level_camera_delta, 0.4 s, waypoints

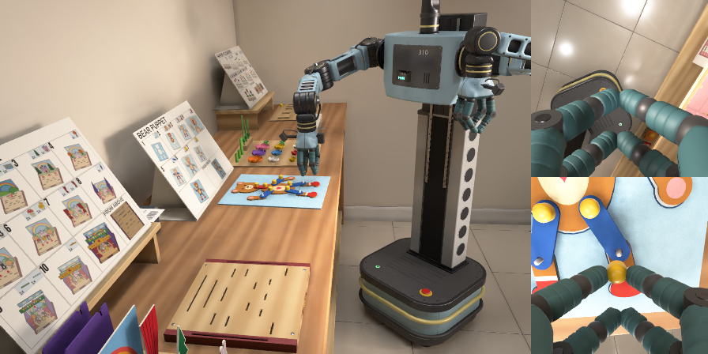R 107 505 1320, 3 100 0, 31 -1 95, 11, tips 19 -15 131, 19 12 131, -19 7 130, -19 -5 131. L 528 339 1128, 0 100 0, -98 0 -20, 0, tips 19 7 130, 19 -7 131, -19 -8 131, -19 5 131. Base. Camera 1343, -3 37 93, 100 7 0

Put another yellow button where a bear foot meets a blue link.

R499502501499500501489t500505498i500492497m500495498r500505497 L500500500t500498499i500503498m500503499r500496498 B500500500
